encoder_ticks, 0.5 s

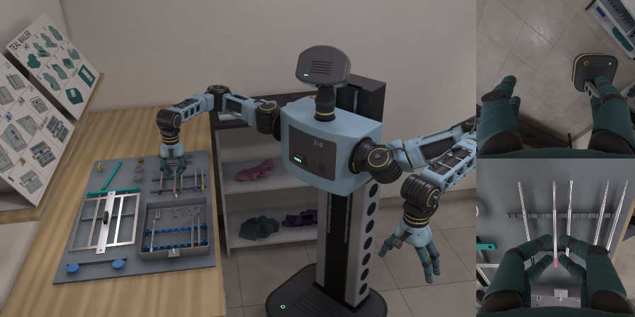R joints 87 95 -79 116 91 -96 -121, 377 -435 64, 4 -3 -100, -79 61 -5, 9, tips 19 -13 131, 19 13 131, -19 12 131, -19 -12 131. L joints 50 134 -47 132 118 -81 96, 251 440 111, 0 0 -100, 0 -100 0, 112, tips 19 66 131, 19 -66 131, -19 -66 131, -19 66 131. Torso joints 599. Base. Camera 1131 837 980, -55 -66 -51, -74 67 -6
3043,3123,1150,3363,3089,958,666,9,19,-13,131,19,13,131,-19,12,131,-19,-12,131,2619,3573,1518,3548,3389,1124,3141,112,19,66,131,19,-66,131,-19,-66,131,-19,66,131,599,0,0,2048

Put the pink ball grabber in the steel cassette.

3028,3140,1140,3371,3075,982,656,9,19,-13,131,19,13,131,-19,13,131,-19,-13,131,2619,3573,1518,3548,3389,1124,3141,112,19,66,131,19,-66,131,-19,-66,131,-19,66,131,599,0,0,2048
